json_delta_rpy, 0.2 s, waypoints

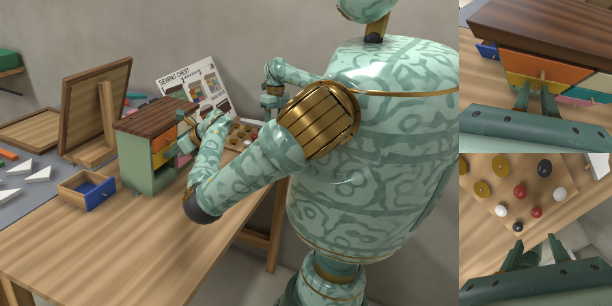R 429 -368 118, -12 7 -99, -31 -95 -3, 50. L 549 73 138, 75 13 -64, 17 -98 0, 22. Base. Camera -166 798 716, 49 -72 -49, -81 -59 5

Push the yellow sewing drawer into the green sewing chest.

{"right": {"position": {"x": 0.4, "y": 0.0, "z": -0.2}}, "left": {"position": {"x": -25.6, "y": 7.8, "z": 0.3}, "rotation": {"roll": 0.2, "pitch": -0.1, "yaw": -0.1}, "grip": 0.25}, "base": {"forward": 0.1, "left": 0.1, "turn_left": 0.0}}
